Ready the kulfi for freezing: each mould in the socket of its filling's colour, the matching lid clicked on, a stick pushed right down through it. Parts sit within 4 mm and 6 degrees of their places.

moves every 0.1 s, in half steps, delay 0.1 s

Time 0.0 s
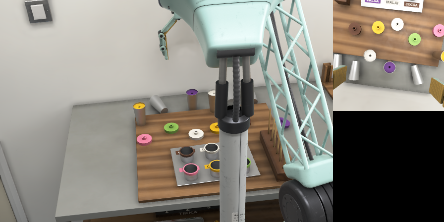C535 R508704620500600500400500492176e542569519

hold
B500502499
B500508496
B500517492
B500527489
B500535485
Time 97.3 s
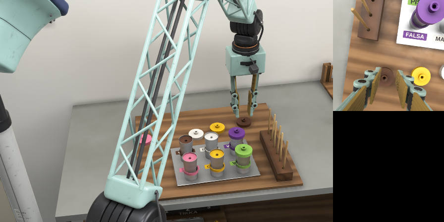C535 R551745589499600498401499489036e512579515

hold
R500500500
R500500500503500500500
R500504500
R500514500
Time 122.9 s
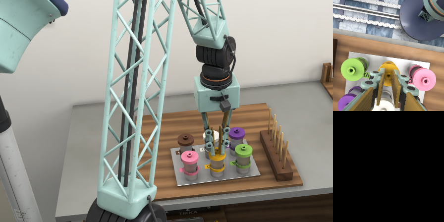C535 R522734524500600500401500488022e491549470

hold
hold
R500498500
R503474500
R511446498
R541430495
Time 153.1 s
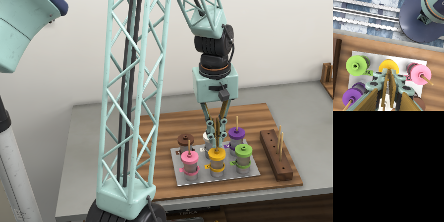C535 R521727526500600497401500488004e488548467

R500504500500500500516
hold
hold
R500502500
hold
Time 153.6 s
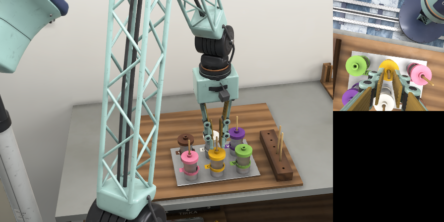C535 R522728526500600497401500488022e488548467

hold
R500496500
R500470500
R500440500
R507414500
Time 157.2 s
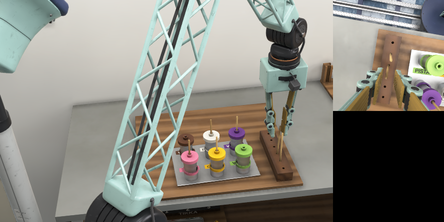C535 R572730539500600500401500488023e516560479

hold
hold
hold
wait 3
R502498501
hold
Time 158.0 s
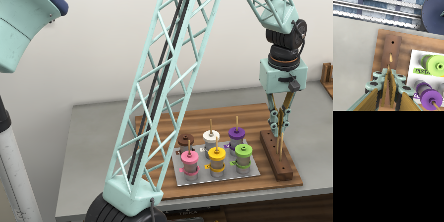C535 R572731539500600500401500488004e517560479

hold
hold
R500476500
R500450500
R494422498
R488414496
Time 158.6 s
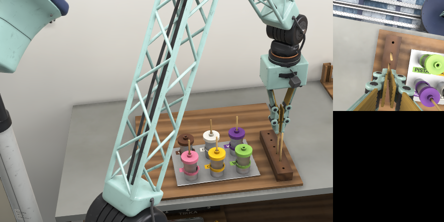C535 R572725539500600500401500488004e514558477

R469412488
R451422482502500501500
R431438476
R421450472502500504500
R417466471502500504500
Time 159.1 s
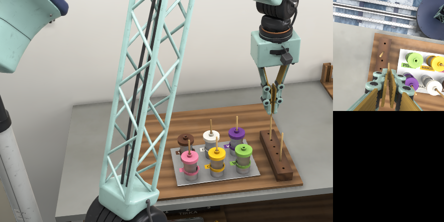C535 R562705536501600502401502489004e499549463

R419478468
R436500475
R456516485499500504500
R478516493
hold
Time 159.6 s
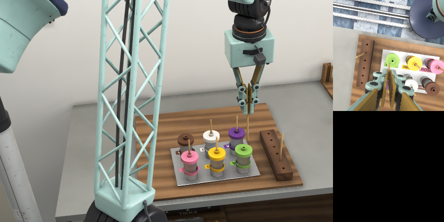C535 R544701529501600504401502489004e486544452

hold
hold
R498508496
R496514495
R498518496
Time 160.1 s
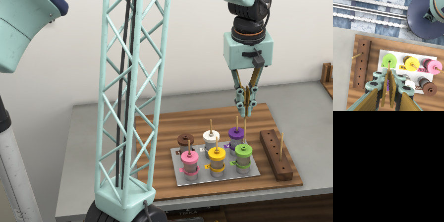C535 R543702529499600503401500489004e487544453

R498518499
R500524500
R500530500
R500546500
R500564500
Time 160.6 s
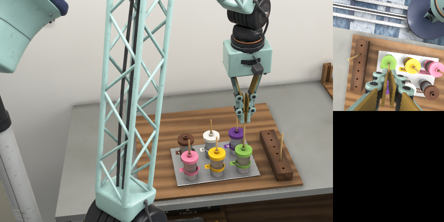C535 R543708528500600503401500489004e489545455

R500582500
R500582500
R500568500
R498552499
R498530499
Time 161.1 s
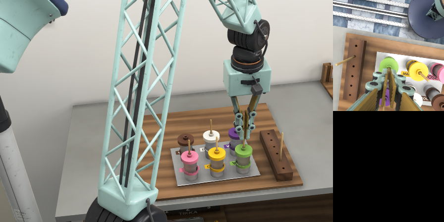C535 R543724528499600503401500489004e497549465

R500516500
hold
hold
R500506500
R501504498500498500516
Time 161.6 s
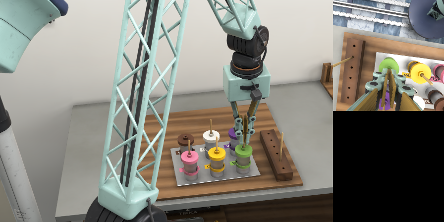C535 R543727528500600503401500489004e498550467

hold
R500502500
hold
R500494500
R500476500
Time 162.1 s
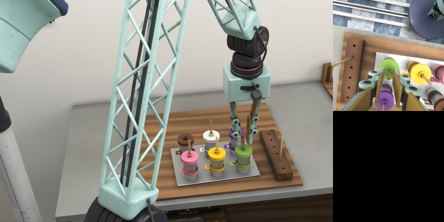C535 R543727528500600503401500488022e498550467

R500452500
R503426500
R512416501500500500506
R536426502
R564446505497500500500
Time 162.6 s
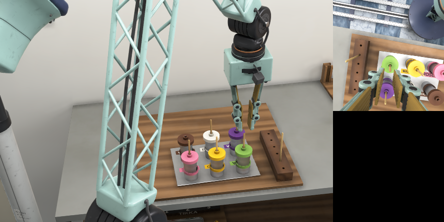C535 R544712528500600504401501488023e492546459

R587480507494502501500
R594508507
R588534508496500499500
R577546507
R558548505498500496500
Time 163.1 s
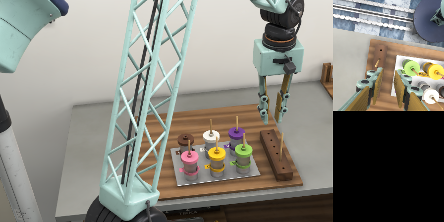C535 R566711530498600501401498488028e502550463

R539540501
R517522500
R507508500
hold
hold
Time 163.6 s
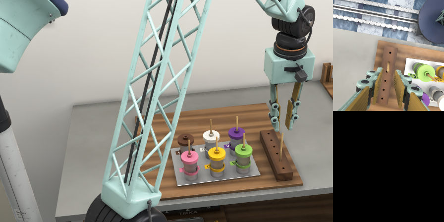C535 R573717530499600500401499488028e511554468

R500516500
R500532500
R500546500
R500546500
R500540500
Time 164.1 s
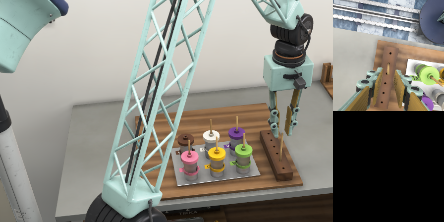C535 R572724530500600500401500488028e513556471

R500532500500500500472
R500520500
R500510500
R500504500
hold
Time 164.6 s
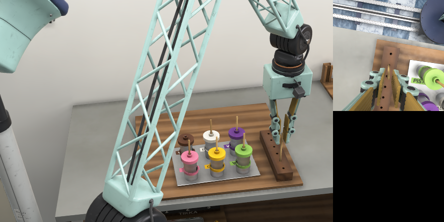C535 R573730530500600500401500488009e517558475

hold
hold
hold
R500472500
R497440500
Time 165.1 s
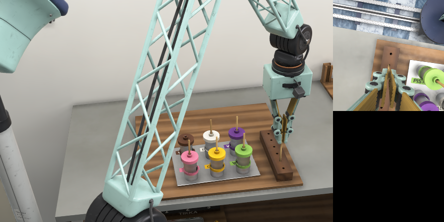C535 R573730530500600500401500488004e517558475

R490410500
R479402505500500500500
R453410510
R424430516
R403458523
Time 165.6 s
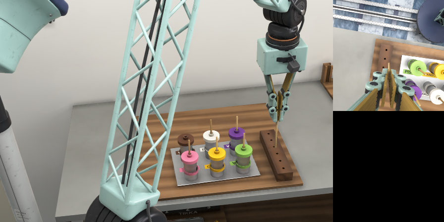C535 R566708532501600501401501488004e504551464

R393476524500500503500
R391490524502500504500
R389494523
R389498526504500505500
R388498524
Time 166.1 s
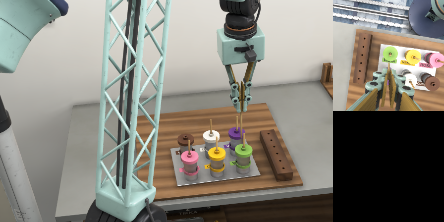C535 R538703538503600501401503489004e488546459

R388498524
R388498524502500507500
R391498524
R396498523
R413500521502498507500
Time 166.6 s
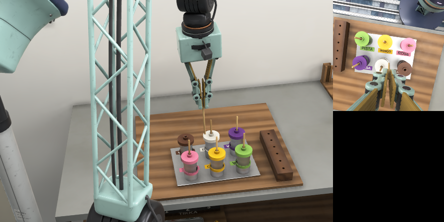C535 R510702544503600502401503489004e476544456

R433500513
R462500507
hold
hold
hold
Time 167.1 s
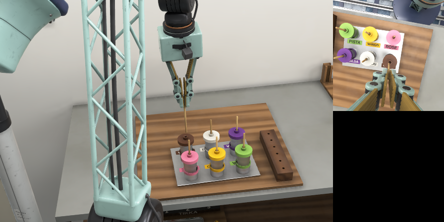C535 R498702546500600503401500488004e472543455

R498508499
R494514498
R496518499
R498518499
R500522500
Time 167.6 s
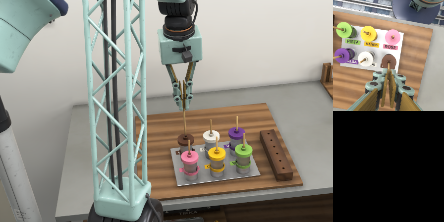C535 R498705546500600503401500488004e473544457

R500530500
R500546500
R500566500
R500580500
R500582500
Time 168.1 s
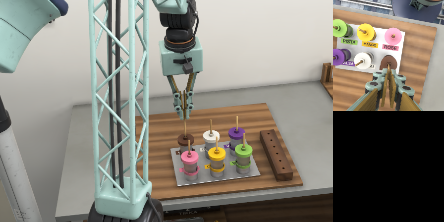C535 R498716546500600503401500488004e475545463

R500568500
R500552497
R500530497
hold
hold
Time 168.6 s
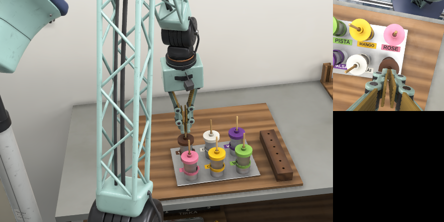C535 R498727546500600503401500488004e478549474

R500506500
R500504500500500500516
hold
hold
hold
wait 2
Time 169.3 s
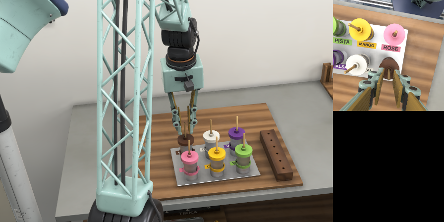C535 R498728546500600503401500488022e478549475

R500494500
R500470500
R497442500500500500528
R489418505
R479408512
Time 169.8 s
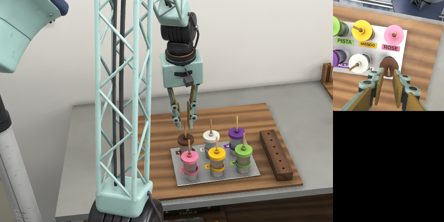C535 R497722546500600503401500488022e476547469

R459410519
R444422526
R444442526
R456460520
R473478513
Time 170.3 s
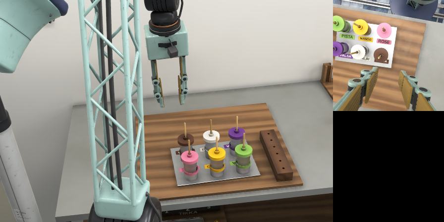C535 R487701550501600503401501488050e469543456

hold
hold
hold
hold
hold
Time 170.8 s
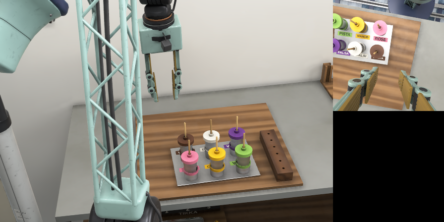C535 R484698552500600503401500488050e468543456

hold
hold
hold
hold
hold
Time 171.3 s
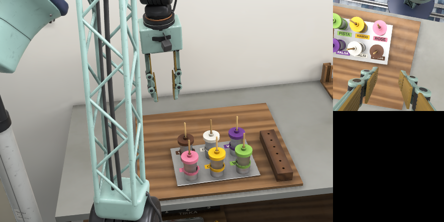C535 R484698552500600503401500488050e468543456

hold
hold
